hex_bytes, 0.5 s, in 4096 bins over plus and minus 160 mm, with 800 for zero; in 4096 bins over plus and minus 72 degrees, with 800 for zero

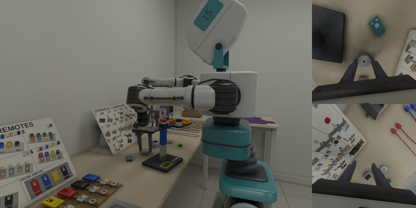R -69 259 1306, 0 100 0, 99 0 13, 60. L -63 402 1060, 6 98 20, -97 0 26, 51. Base. Camera 429, 0 12 99, 100 0 0

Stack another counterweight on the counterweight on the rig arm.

672B5E9A97F68049C77158467C32EA80580581AAD2800800800
